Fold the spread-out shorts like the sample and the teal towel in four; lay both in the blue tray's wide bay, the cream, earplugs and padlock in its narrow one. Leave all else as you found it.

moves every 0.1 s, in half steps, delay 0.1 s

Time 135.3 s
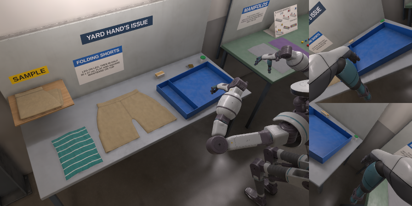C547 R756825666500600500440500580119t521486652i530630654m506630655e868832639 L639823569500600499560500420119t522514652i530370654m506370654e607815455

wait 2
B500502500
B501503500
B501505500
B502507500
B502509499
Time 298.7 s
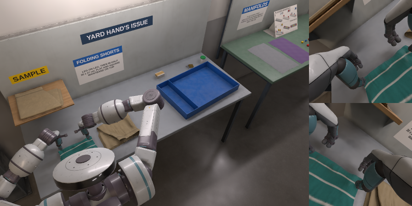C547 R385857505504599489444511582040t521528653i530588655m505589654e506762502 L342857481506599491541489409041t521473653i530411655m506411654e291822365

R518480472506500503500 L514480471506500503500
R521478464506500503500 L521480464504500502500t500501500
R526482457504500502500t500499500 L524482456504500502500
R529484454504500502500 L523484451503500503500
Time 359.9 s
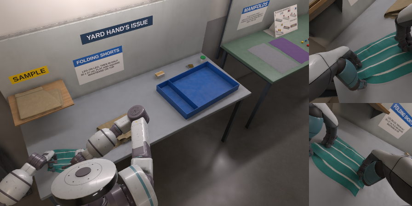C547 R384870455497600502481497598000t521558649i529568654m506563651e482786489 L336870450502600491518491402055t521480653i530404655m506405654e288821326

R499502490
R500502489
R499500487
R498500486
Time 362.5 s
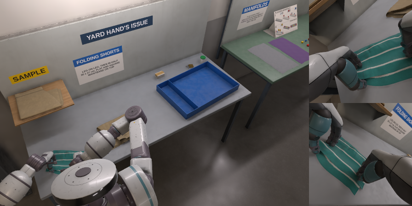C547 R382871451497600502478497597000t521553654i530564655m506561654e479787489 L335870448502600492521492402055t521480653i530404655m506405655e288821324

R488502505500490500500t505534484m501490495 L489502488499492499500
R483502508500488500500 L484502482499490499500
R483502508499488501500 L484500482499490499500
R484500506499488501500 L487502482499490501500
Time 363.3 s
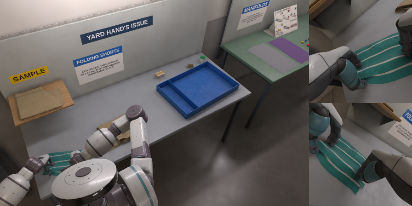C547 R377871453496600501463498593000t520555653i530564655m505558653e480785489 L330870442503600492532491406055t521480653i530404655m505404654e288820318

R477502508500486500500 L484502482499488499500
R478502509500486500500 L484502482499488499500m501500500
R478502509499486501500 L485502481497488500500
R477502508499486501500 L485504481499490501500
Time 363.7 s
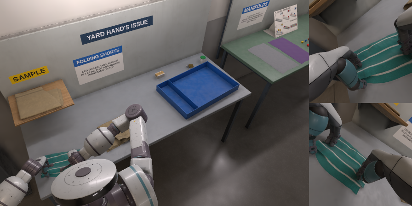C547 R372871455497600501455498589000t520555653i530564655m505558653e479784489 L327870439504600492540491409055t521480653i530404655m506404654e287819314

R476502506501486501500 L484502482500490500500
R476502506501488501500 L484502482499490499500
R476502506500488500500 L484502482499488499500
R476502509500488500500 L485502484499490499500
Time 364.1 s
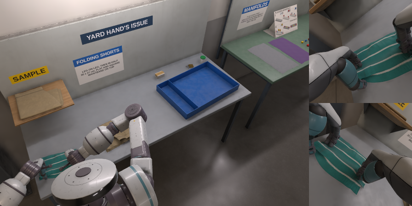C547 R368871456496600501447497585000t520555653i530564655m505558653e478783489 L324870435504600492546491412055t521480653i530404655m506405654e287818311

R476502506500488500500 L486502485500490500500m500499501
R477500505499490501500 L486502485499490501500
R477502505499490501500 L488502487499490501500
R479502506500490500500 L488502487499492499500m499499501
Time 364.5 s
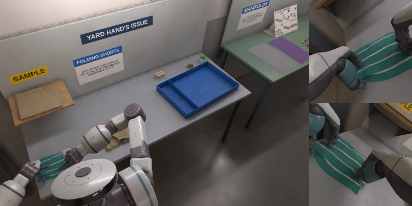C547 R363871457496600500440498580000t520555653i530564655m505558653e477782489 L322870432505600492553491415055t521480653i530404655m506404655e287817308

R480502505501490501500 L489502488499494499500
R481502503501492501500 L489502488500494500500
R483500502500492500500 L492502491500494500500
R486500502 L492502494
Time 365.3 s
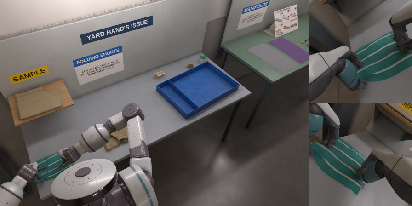C547 R358871458496600500434498575000t520555653i530564655m505558653e475781489 L319870429505600493558491419055t521480653i530404655m505404655e287816304

L500500500
L499492499500502500500
L499480499501502501500t500501500m501499500
L499472499501504501500
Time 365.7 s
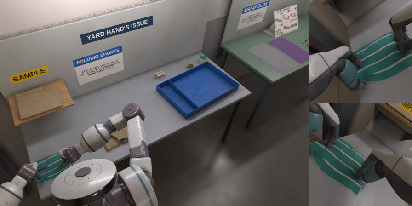C547 R358871458496600500434498575000t520555653i530564655m505558653e475781489 L319869429505600493557491418055t521480653i530404655m505404655e287816304

L497470500501504501500i500499500
L496470498504506502500
L496472498504506502500t500501500
L493476495506510503500
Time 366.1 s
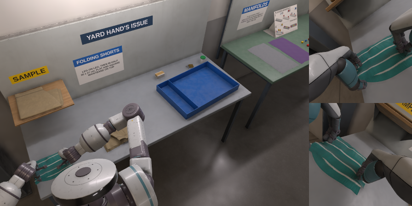C547 R358871458496600500434498575000t520555653i530564655m505558653e475781489 L318863429504600495555494416056t521480653i530404655m506403655e286814303

L490480495508514503500t500501500i500499500m500499500
R496502498 L485482492513520502500
R493500495 L482484489515524502500t500502500i500498500m500498500
R492500494 L474484486518526502500
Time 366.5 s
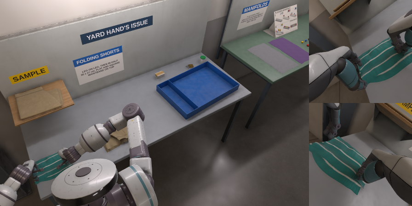C547 R358871458496600500434498575000t520555653i530564655m505558653e475781489 L316859428501600500545500411058t521481653i530403655m506402655e286810297

R489502494 L468486483518528502500
R488502492 L463486480520530501500i500499500
R488502492 L460486480521530502500t500502500i500498500m500499500
R486502491 L456488478521530502500
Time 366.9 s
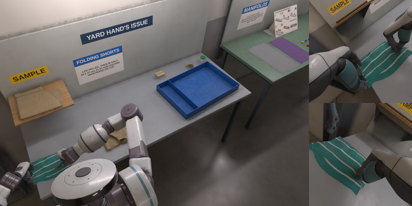C547 R356871457496600500434498575000t520555653i530564655m505558653e472782489 L310856425501599513526512404061t521483653i530401655m506401655e286801284

R486500491 L453488478521532502500m500499500
R485502492 L451490477521534502500i500499500m500498500
R485502492 L453492478521532502500t501502500i500499500
R488502492 L458496484520528504500i500498500
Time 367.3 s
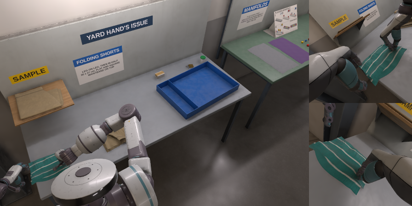C547 R353871455496600500434498575000t520555653i530564655m505558653e469782488 L302854421503597526504526403064t521484653i530400655m506400655e289791271

R490502493 L466496490518522502500
R492500497 L472500493514520501500t500501500m500499500
R492502497 L476502495513522499500t500501500i500499500m500498500
R492502497 L478502496513522499500
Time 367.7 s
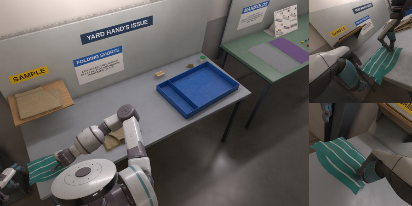C547 R351871454496600500434498575000t520555653i530564655m505558653e467782488 L295853419507593536488536408067t522486653i530398655m506398655e290787266

R493502495 L479504498513522499500t500501500i500499500
R493502495 L477506499513524496500t500501500i500499500
R493502495 L476510500514528492500t500502500i500499500m500499500
R494502497 L473514503517530489500i500499500
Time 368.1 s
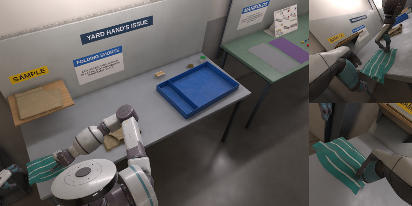C547 R350871453496600500434498575000t520555653i530564655m505558653e465783487 L292854419515589543474545415069t521487653i530397655m506397655e290789267

L473516506517532489500i500499500m500498500
L474520507517532489500t500501500i500498500
L477522508517530489500t500501500e504586543
L480526508516528491500t500502500m500499500e508594550
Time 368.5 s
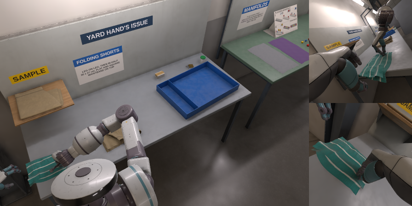C547 R349871453496600500434498575000t520555653i530564655m505558653e464783487 L287856420531582548461557428072t521488653i530396655m506395655e290800273

L481528506513528491500i500499500m500499500e512598557
L484526506513528491500i500499500e513592564
R500502500 L487530507513528491500t500501500i500498500m500498500e517590569
L493528507514528492500t500501500e518582570
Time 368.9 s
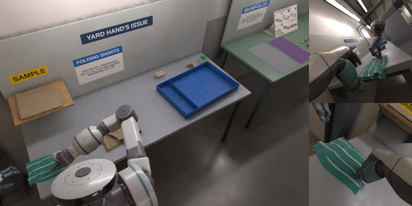C547 R349871453496600500434497575000t520555653i530564655m505557653e464783487 L284861421546574550453568444075t521490653i530395655m506395655e292819283

Ri498474488 L495526507512526492500t500502500e520574572
L498526504507520493500e517560560
L501526504505516493500i500499500m500499500e516546550
L504528504503512494500e514536544
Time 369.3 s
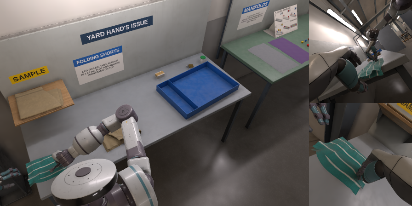C547 R349871453496600500434498575000t520555653i530564655m505557653e464783487 L283866422557567548449575457077t521491653i530393655m506393655e295834297

L505526506503512494500t500501500i500499500m500499500e515532543
L505528506503510494500i500499500
L507528507503510494500t500501500i500499500m500499500
L507526507503510494500
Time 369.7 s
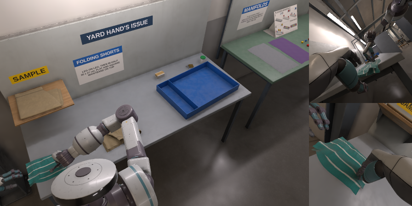C547 R349871453496600500434498575000t520555653i530564655m505557653e464783487 L284871422564562545449578464079t521492653i530392655m506392655e298841305

L505524506503510494500t500501500i500499500m500499500
L508524506503508494500
L507522505503506497500
L506516503501504499500
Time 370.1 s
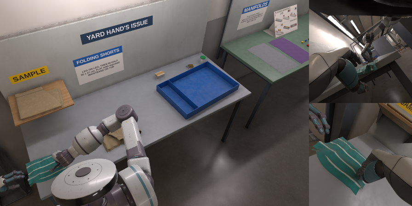C547 R349871453496600500434498575000t520555653i530564655m505557653e464783487 L286875424569559543450581469081t521492654i530391655m506391655e300844312

hold
hold
hold
R499502499500498500500 L505500512i500501500
R494502497500496500500 L510502523t500495500i500504500m500502500
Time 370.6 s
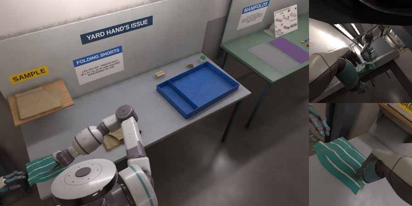C547 R349871453496600500434498575000t520555653i530564655m505557653e464783487 L286877424570558542450581470081t521493654i530391655m506391655e301845314

R493502495500496500500 L514504533t500499500i500501500m500501500
R490502495499496501500 L516504535t500497500i500504500m500505500
R490502495499494501500 L520502533i500502500m500501500
R490502495500494500500 L524502532t500491500i500507500m500503500e502502517
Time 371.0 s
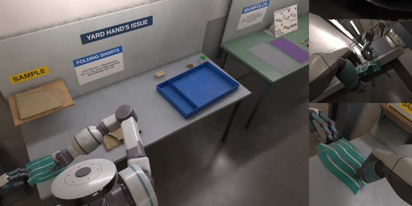C547 R348871452496600500432498573000t520555653i530564655m505557653e464783487 L289877430570558542450581470075t521490654i530395655m506394655e302846318

R493502495 L529502528t500500499i500501500e501504510
R494502497500498500500 L529500525500500500500t500498500i500503500m500505500
L530500521t500498500i500503500m500505500
L530498521t500495500i500505500m500505500
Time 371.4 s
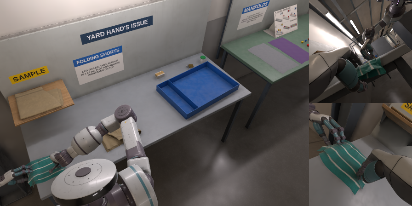C547 R346871451496600500430498571000t520555653i530564655m505557653e463783487 L295878436570558542450581470069t521487653i530398655m506398655e303847321

L529500517m500504500
L526500514t500496500i500503500m500504500
L521498511t500493500i500505500
L519496509t501485499i500510499m500505499
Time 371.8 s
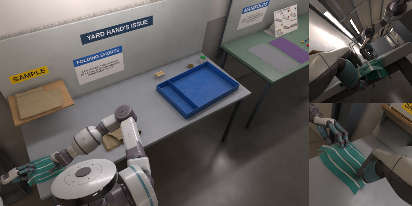C547 R346871451496600500430498571000t520555653i530564655m505557653e463783487 L300877439570558542450581470058t521482653i530403655m506403655e304849321

Lt500499500i500502500m500503500
L503496500t499500500i500501500m500504500
L496496498t499500500i500501500m499500500
L496496498t500491499i500506499m500502499
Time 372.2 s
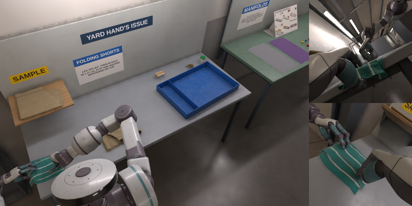C547 R346871451496600500430498571000t520555653i530564655m505557653e463783487 L302877440570558542450581470048t521476653i530408654m506407654e304850320

L496496498t501500500i500501500m500501500
Lt500499500i500502500m500504500
L497496500t500498501i500503501m500504501
L497496500t500497500m500504500
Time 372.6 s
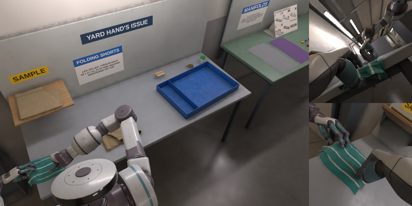C547 R346871451496600500430498571000t520555653i530564655m505557653e463783487 L302876439570558542450581470042t522473653i530411654m506409654e304850320

L496496498t500496500i500504500m500505500
L497498497t500496500i500506500m500505500
L497496497m500505500
L496496498t500496500i500505500m500505500
